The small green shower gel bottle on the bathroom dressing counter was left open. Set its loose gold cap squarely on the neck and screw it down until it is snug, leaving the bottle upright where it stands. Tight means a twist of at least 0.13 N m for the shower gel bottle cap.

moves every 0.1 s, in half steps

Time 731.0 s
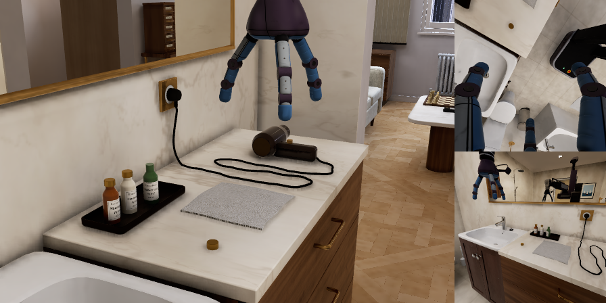C518 R518538440500600500590500457142t500418647i571541647m429541647e542477436

hold
R496500505500500503500t500506500i495497500m505497500
R490500512501502508500t500512500i490494500m510494500
R475498526503506518500t500511500i490494500m510494500
R461494543505512531500t500509499i491495499m509495499
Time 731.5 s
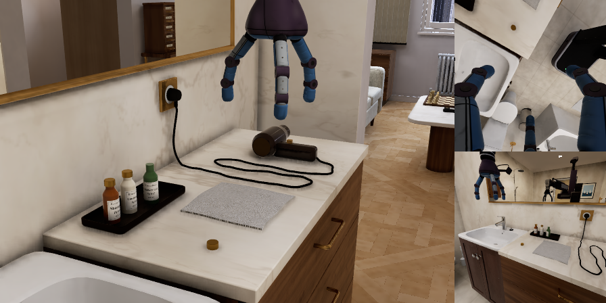C518 R516538442496600501590503456126t500429647i561535647m439535647e543477437

R444488562507516541500t500506500i491495500m509495500
R432480582509518550500t500505500i490495500m510495500
R426472595511520554500t500506500i490494500m510494500
R422466602511520554500t500507500i490494500m510494500
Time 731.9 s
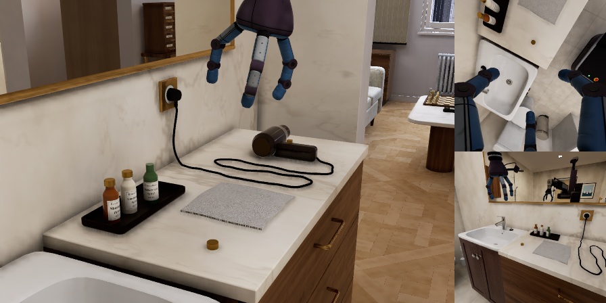C518 R506536453473596507582526449103t500437647i550529647m450529647e547476443

R426464600509520548500t500508500i490494500m510494500
R433468596507520538500t500508500i490494500m510494500
R446476580505516525500t500508500i490494500m510494500
R460484561504512514500t500508500i490494500m510494500
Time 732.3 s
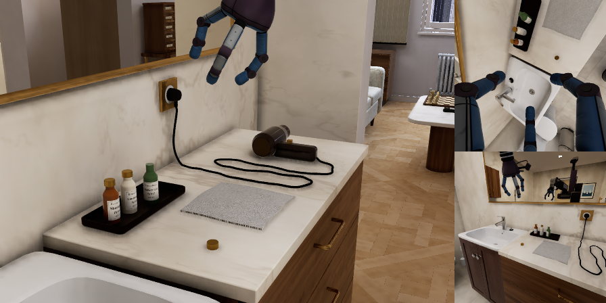C518 R495531469454588515568545442078t500447647i538522647m462522647e547477452

R476492537t500508500i489494500m511494500
Rt500511500i489494500m511494500
Rt500512500i495497500m505497500
Rt500512500i496497500m504497500
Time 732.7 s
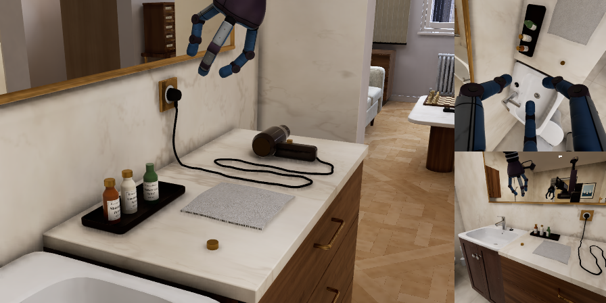C518 R492530474452586517565548441052t500459647i527515647m473515647e545476455

Rt500512500
R500500500t500504499i492496498m508496498
Rt500512496i482490492m518490492
Rt500501500i499500500m501500500
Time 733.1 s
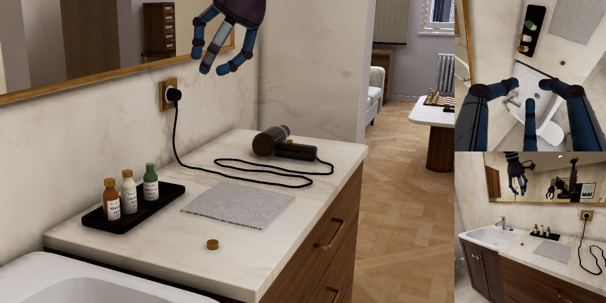C518 R492530474452586517565548441032t500471645i518511645m482511645e545476455

Rt500501501i506504502m494504502
R500502500t500498502i510505504
R500508500m495503501e502510501
R500518500e502520501
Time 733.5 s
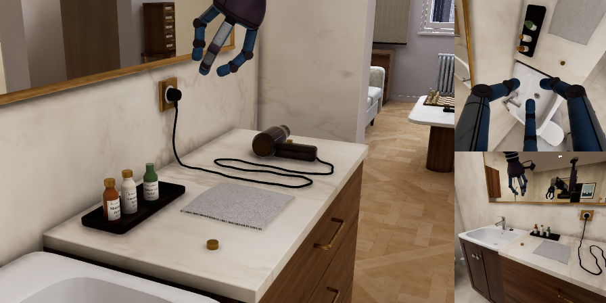C518 R492530474452586517565548441039t500472647i524513647m476514646e545477455

R500530500e500530500
R500542500e500542500
R500552500e499550502
R500564500e496556502
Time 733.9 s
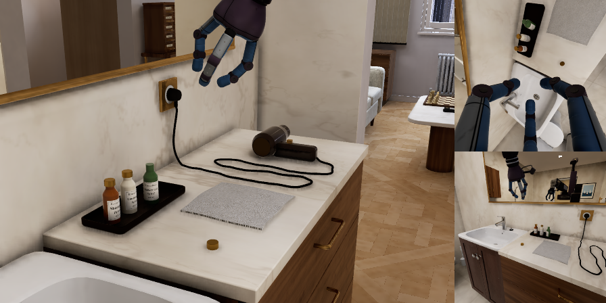C518 R492535474452586517565548441040t500472647i524513647m476514646e545482455

R500572500e493560502
R500572500e493562502
R500572500e496562502
R500572500e497562500
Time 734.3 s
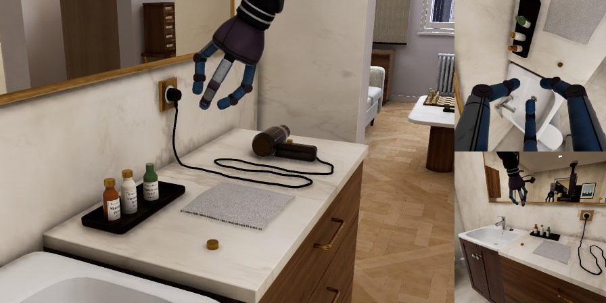C518 R492546474453587517566547441040t500472647i524513647m476514646e545492455

R500572500e499562502
R500570500e500562500
R500570500e500562500
R500570500e500562500
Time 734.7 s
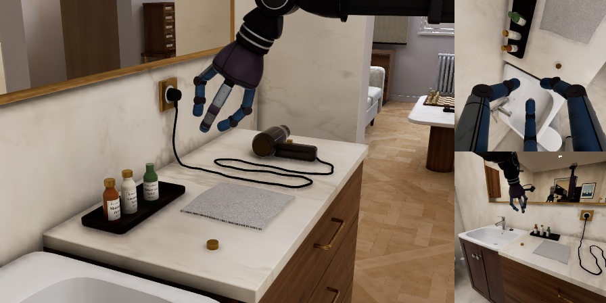C518 R492556474454587516566546441040t500472647i524513647m476514646e544502456

R500570500e500562500
R500570500e500562500
R500570500e500562500
R500570500e500562500
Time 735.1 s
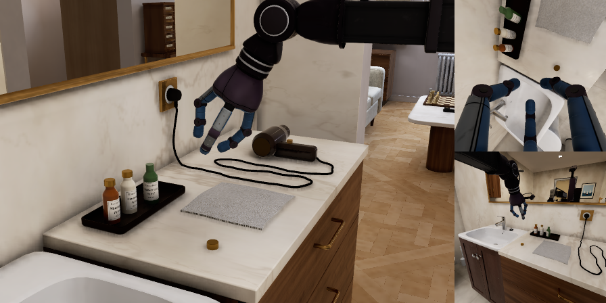C518 R492566474454587517566546441040t500472647i524513647m476514646e544512456

R500572500e499562502
R500572500e499562502
R500570500e500562500
R501572498e500562500
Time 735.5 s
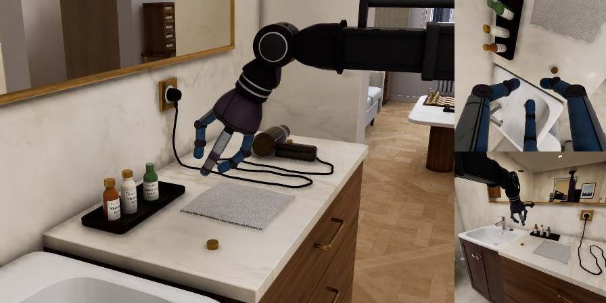C518 R492576474454587516566546441040t500472647i524513647m476514646e544522456

R501572498e500562500
R501570498e500562500
R500572500e500562500
R500570500e500562500
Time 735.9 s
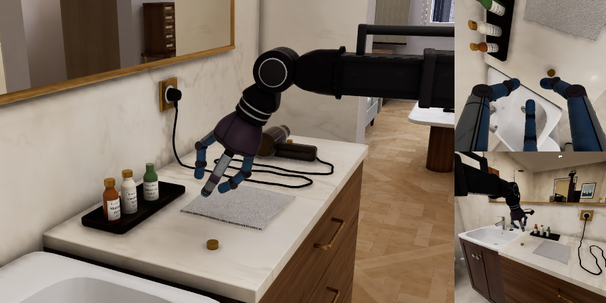C518 R492586474454587516566546441040t500472647i524513647m476514646e545532455

R500570500e500562500
R500568500e500562500
R500562500e504562498
R500554500e507558498
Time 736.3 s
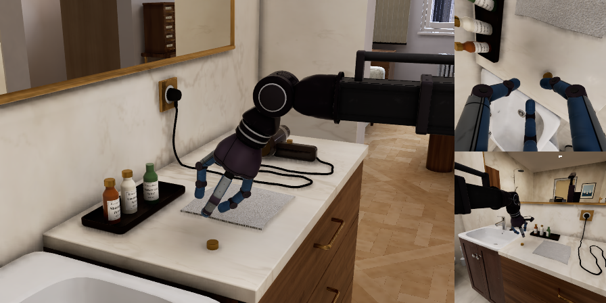C518 R492596474453587517566547441040t500472647i524513647m476514646e545542455

R500542500e506546500
R500528500e503530500
hold
hold
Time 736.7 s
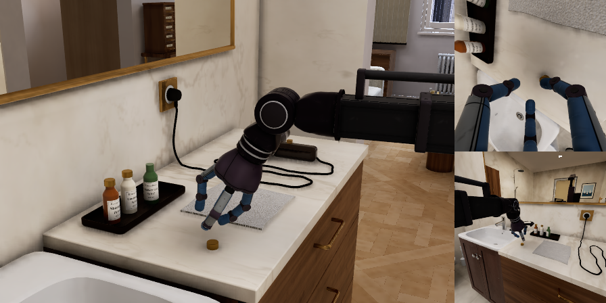C518 R492601474452586517565548441040t500472647i524513647m476514646e545548455

hold
hold
R500504500498500496500
R500508500497500492500
R499516502493500483500
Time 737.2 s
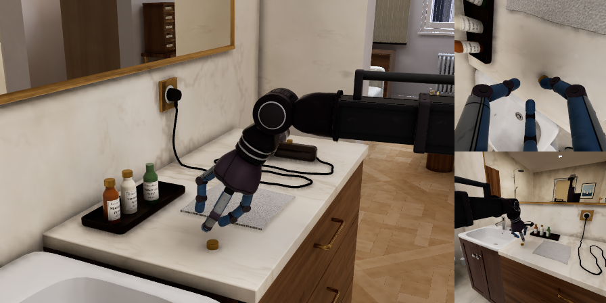C518 R492602474454587516566546441040t500472647i524513647m476514646e545548456

R499524502493500475500
R496530502489500467500
R496532502487500460500
R496530502485500456500
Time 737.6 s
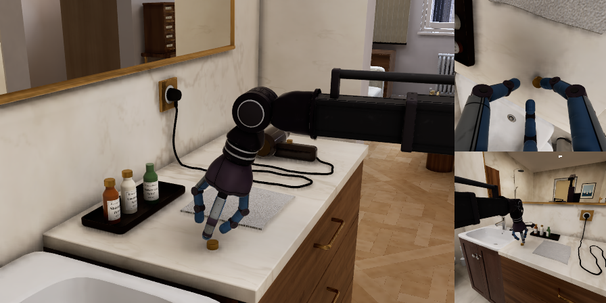C518 R492607474470595510573530438040t500472647i524513647m476514646e536548459

R497524503485500453500
R499516502485500456500
R499510502487500460500
R499506502489500470500
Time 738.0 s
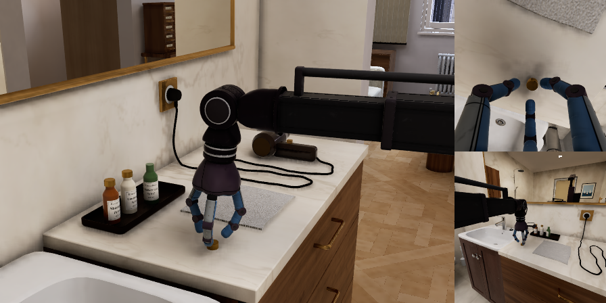C518 R493610474493600502577507437040t500472647i524513647m476514646e522548464

R499502502493500478500
hold
hold
hold
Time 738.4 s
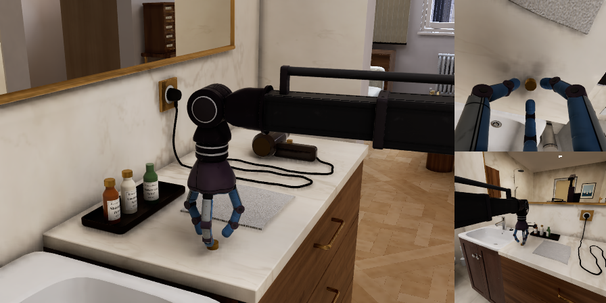C518 R493610474500600500577500437040t500472647i524513647m476514646e517548466

hold
R500502500
R500510500e500510500
R500522500e500522500
R500530500e500530500
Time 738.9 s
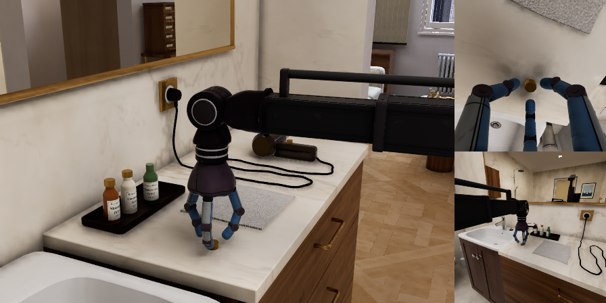C518 R493612474500600500577500437040t500472647i524513647m476514646e517549466

R500530500e500530500
hold
R500508500
Ri500501500
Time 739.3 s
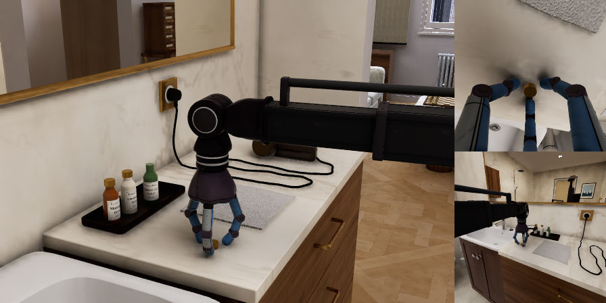C518 R493614474500600500577500437040t500472646i524513646m476514646e517553466

hold
Ri500501501m500500501
hold
Rt500502500i498500500m502499500
Rt500506498i494497498m506496498
Ri493497498m507496498
R500498500
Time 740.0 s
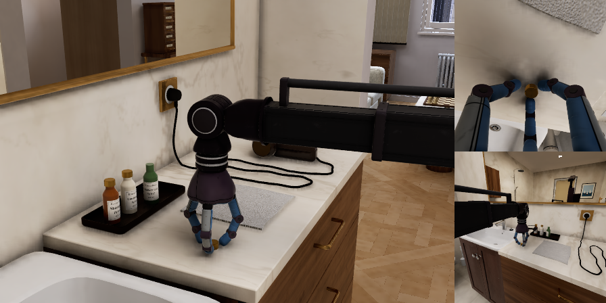C518 R493615475499600500577501437030t500475645i519511644m481511645e517553466

Rt500503500i499500500m501499500
Rt500496502i506503502m494503502
hold
hold
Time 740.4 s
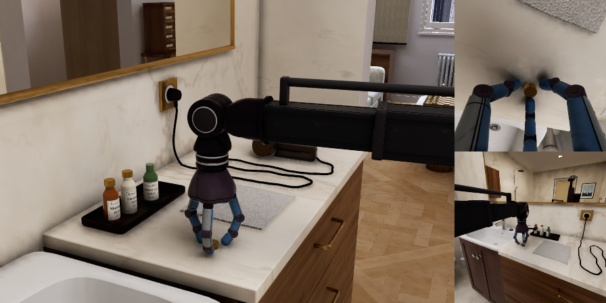C518 R493614474500600500577500437037t500473647i523513646m477513646e517553466

hold
hold
Rt500505500i497498500m503498500
Rm504498500
Rt500505500i496498500
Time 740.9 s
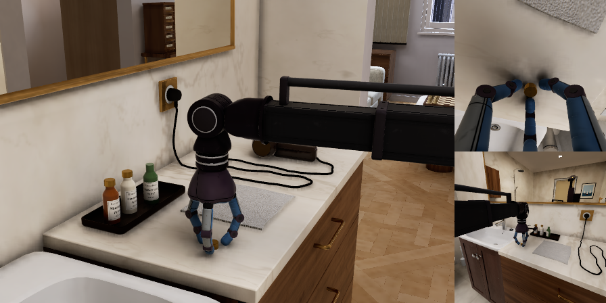C518 R493614474500600500577500437032t500477647i521512646m479512646e517553466

Rt500505500i496498500m504498500
Rt500505500i496498500m504498500
Rt500505500i496498500m504498500
Rt500505500i496498500m504498500
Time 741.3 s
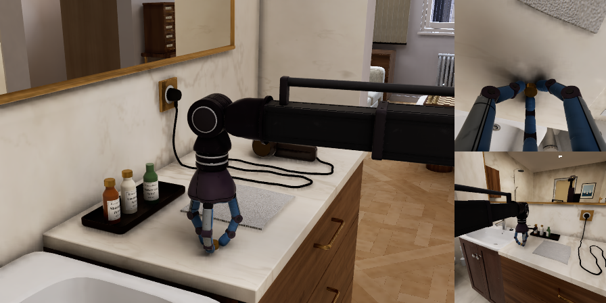C518 R493614474500600500577500437022t500482647i517510646m483510646e517553466

Rt500505500i496498500m504498500
Rt500501500i499500500m500499500
Rt500504498i495497498m505497498
Rt500508496i491494495m509494495
Rt500510495i488493493m513493493
hold
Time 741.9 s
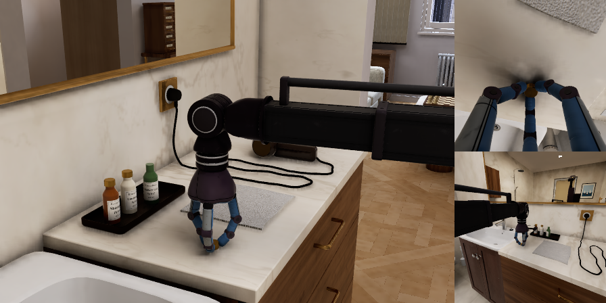C518 R493614474500600500577500437018t500485646i515509646m484509646e517553466

hold
R500498500
R500488500e498490499
R500474500e498474499
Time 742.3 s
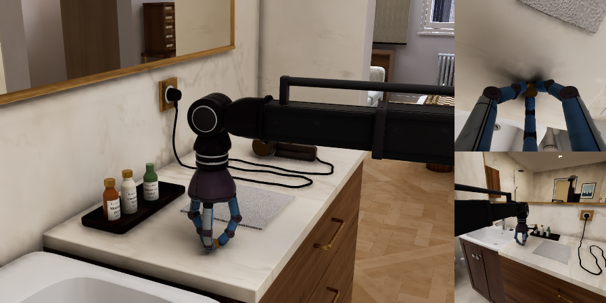C518 R493614474500600500577500437018t500485646i516509646m484509646e517552466

R500454500e498458499
R500436500e498446499
R500426500e498440499
R500424500e498438499
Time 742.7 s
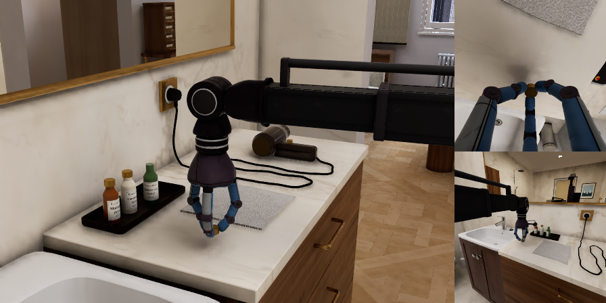C518 R493605474500600500577500437018t500485646i516509646m484509646e517545466

R500424500e498438499
R500424500e498438499
R500424500e498438499
R500424500e498438499
